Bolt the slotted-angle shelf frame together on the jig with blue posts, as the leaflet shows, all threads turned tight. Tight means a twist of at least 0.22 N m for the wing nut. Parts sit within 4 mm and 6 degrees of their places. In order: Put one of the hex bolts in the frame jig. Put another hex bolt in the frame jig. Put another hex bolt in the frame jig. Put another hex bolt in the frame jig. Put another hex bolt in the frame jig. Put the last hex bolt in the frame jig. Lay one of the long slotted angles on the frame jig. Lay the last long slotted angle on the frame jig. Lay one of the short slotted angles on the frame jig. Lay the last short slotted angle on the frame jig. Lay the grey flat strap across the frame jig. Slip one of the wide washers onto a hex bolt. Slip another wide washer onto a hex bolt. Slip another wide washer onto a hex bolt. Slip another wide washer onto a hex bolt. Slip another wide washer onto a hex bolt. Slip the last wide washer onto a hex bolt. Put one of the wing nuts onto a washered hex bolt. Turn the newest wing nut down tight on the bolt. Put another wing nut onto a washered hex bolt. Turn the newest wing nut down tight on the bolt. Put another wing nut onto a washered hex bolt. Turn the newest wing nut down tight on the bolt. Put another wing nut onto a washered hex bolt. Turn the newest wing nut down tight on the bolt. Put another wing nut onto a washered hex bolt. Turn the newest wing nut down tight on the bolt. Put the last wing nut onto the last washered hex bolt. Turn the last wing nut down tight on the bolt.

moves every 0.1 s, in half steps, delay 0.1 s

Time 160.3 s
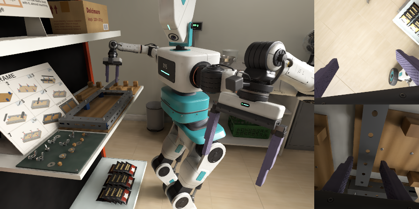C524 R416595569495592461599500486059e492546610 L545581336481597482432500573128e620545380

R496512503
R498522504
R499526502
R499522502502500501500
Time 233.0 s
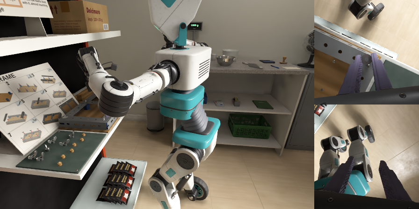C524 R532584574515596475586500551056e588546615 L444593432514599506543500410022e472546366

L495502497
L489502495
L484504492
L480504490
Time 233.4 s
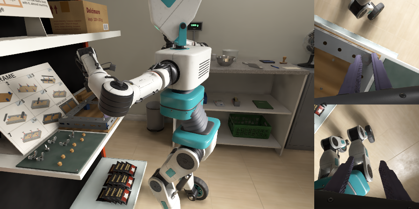C524 R532584574515596475586500551056e588546615 L442593431514599506543500410022e472546366

L484504492
L489502495
hold
hold
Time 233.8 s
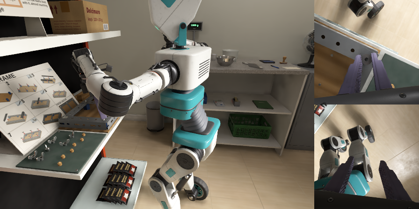C524 R532584574515596475586500551056e588546615 L439594430514599506543500410022e471546366

hold
L500502500
L500504500
L500506500
L500508500
L501510498
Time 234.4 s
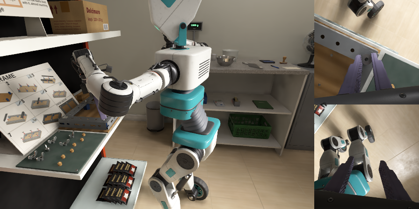C524 R532584574515596475586500551056e588546615 L439594430514599506543500410022e472546366

L501510498
L500510500
L499510502
L500508500
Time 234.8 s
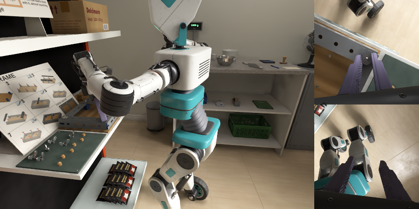C524 R532584574515596475586500551056e588546615 L439597430514599506543500410022e472546366

L500506500
hold
L500500500500500500500
hold
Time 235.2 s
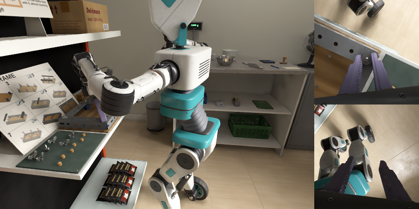C524 R532584575515596475586500551056e588546615 L439597430513599506543500410022e473546366

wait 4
L500500500500500500511
hold
hold
hold
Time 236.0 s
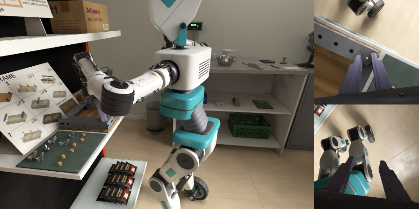C524 R532584574515596475586500551056e588546615 L439597430513599506543500410025e473546366

hold
L500486500
L500470500
L495474497500496500500
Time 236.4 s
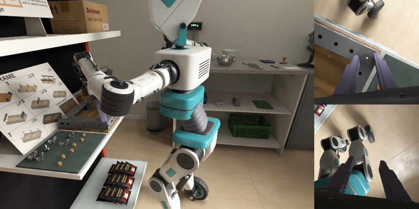C524 R532584574515596475586500551056e588546615 L439596430514599506543500410033e472546366

L488490492500488500494
L479502488499478502500
L470506483498470504500
L465506481496466505500
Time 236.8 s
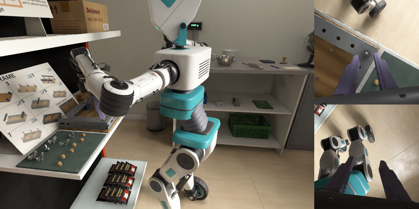C524 R532584574515596475586500551056e588546615 L437593428512599507551500414033e472546366

L464506478496464505500
L464508478496464505500
L464508478496464505500
L463506480496466505500
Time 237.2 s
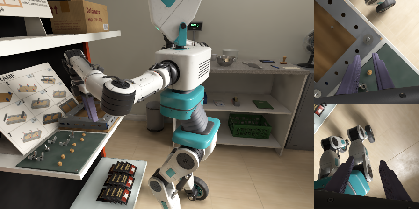C524 R532584574515596475586500551056e588546615 L429594424508599507572500430027e473545365

L463506480496466505500
L464506478496464505500
L464508478496464503500
L463512480495464502500
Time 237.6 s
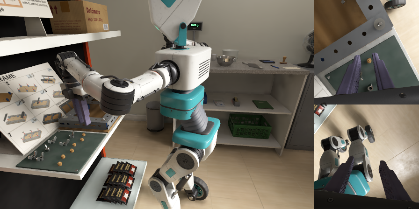C524 R532584574515596475586500551056e588546615 L421596419503600505588500452027e473545366

L463516480495464502500
L465518481495466502500
L468520480495468502500
L474518485495474502500
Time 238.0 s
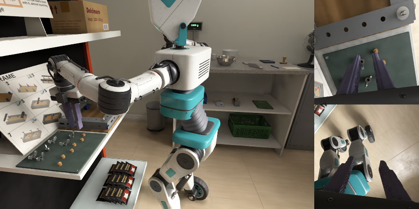C524 R532584574515596475586500551056e588546615 L413599415501600503597500477027e470545367

L483512489497482501500
L492506494
L496502498499498502500
hold
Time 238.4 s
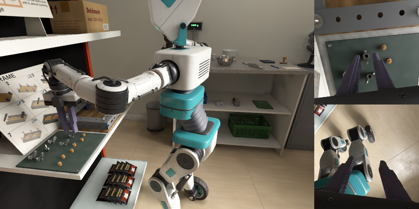C524 R532584574515596475586500550056e588546615 L409602412500600500600500491027e468546367

hold
L500506500
L501512498
L501520498
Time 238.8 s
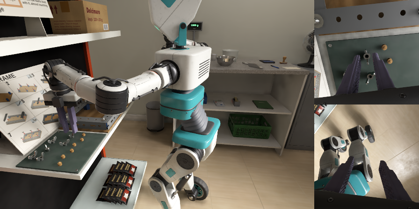C524 R532584574515596475586500551056e588546615 L409602412500600500600500491027e469546367

L500522500
L500518500
L500512500
hold
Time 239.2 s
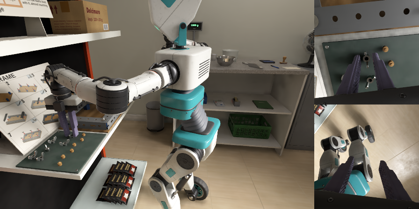C524 R532584574515596475586500551056e588546615 L409606412500600500600500491027e469545367

hold
L500500500500500500474
hold
hold
hold
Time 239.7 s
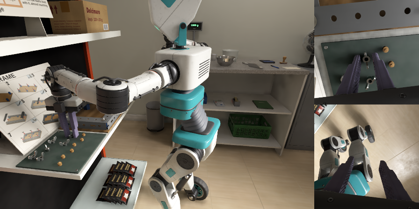C524 R532584574515596475586500551056e588546615 L409607412500600500600500491021e469545367

L500498500
L499490502
L500480504
L498462517500496500500
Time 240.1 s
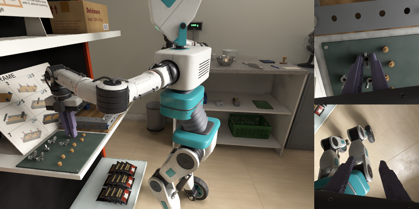C524 R532584574515596475586500551056e588546615 L409606412500600500600500491015e469545367

L498450537500492500500
L495454564501484498500
L494470589499480497500
L493484601498478499500
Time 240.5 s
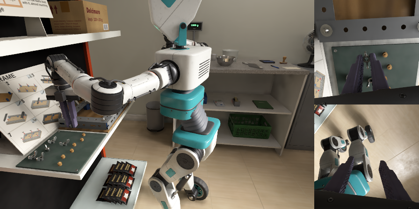C524 R532584574515596475586500551056e588546615 L408597420500600500600500498015e463547371

L494496604500476500500e431516555
L494500604502474501500e435510559
L493502606502474501500e439512566
L493502606500476500500e440512573
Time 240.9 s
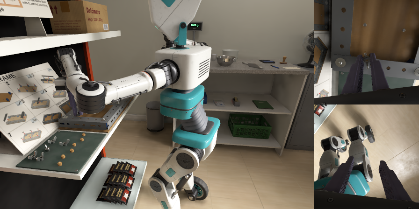C524 R532584574515596475586500551056e588545615 L407595442500600500599500516015e447551383

L495502605501476498500e444504577
L494494604502474501500e451486576
L494486604502474501500e458474577
Re501492498 L494484604502476501500e465464581
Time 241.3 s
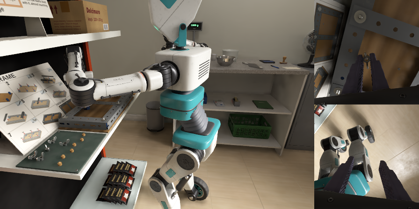C524 R532584574515596475586500551056e588546615 L406595465500600499594500534015e434552401

L494490604502476501500e471466582
L492496603500476500500e475482586
L492504603500476500500e480492595
L494510604502476501500e486494596
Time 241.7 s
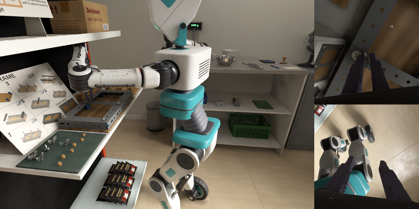C524 R532584574515596475586500551056e588545615 L404593488501600499586500551015e427545420

L494508604502476501500
L494498604501476503500
L494494604501476503500
L492490603502476501500
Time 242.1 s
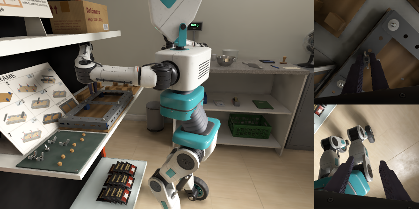C524 R532584574515596475586500551056e588546615 L403594511501600499575500566015e426544442

L493492597502476501500
L494496575501482503500
L496500549501490503500
L496500522502496501500
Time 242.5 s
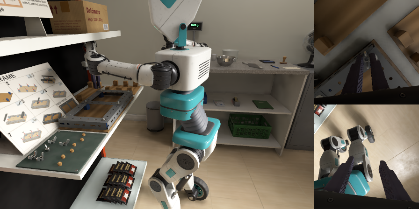C524 R532584575515596475586500551056e588546615 L402592531500600499563500578015e431541464

L497500505
hold
hold
L504500495
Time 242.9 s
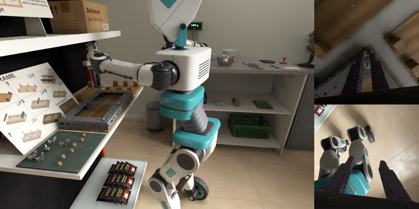C524 R532584574515596475586500551056e588546615 L401592534500600500561500579015e432541467

L511502492
L517502488
L519502485
L515502487e492498480
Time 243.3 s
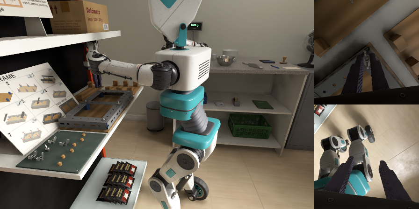C524 R532584574515596475586500551056e588546615 L403593532500600500561500579015e431542464

L510502494
L505502498
hold
hold
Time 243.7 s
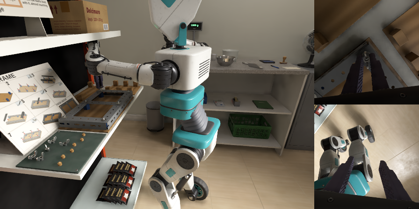C524 R532584574515596475586500551056e588545615 L406593531500600500561500579015e430542461

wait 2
L500502500
L500504500
L500508500
L500508500
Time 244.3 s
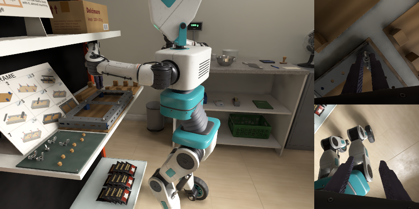C524 R532584574515596475586500551056e588545615 L406593531500600500561500579015e430542461

L500508500
L500508500
L500506500
L500500500
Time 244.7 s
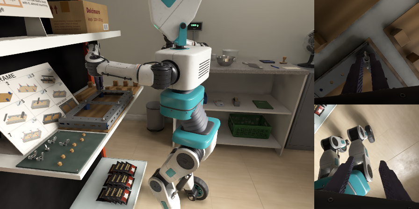C524 R532584574515596475586500551056e588545615 L406595531500600500561500579015e430543461

hold
hold
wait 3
L500502500500546500500
L500502500500592500500
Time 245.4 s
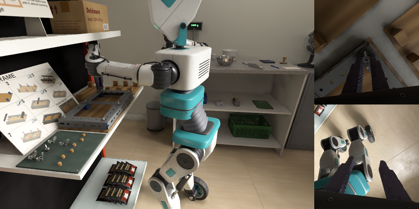C524 R532584574515596475586500551056e588545615 L406595531500600500561500579015e429543461

L499504502500608500500
L499504502500610500500e501498498
L500504500500612500500
L500502500502612501500
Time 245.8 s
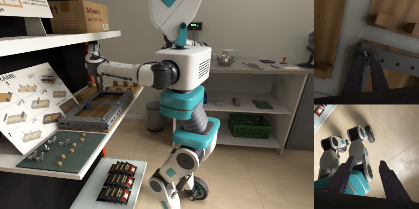C524 R532584574515596475586500551056e588545615 L406595530500600500599500516015e430543461

L500502500500610500500
L500502500500610500500e500496500
L500502500500612500500
L502502501500612500500
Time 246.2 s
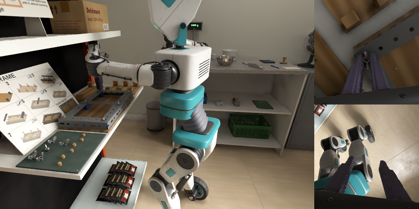C524 R532584574515596475586500551056e588545615 L406595530500600500578500438015e429543461

L502502501500610500500
L502502501500610500500e500498500
L500502500500612500500
L500502500500612500500
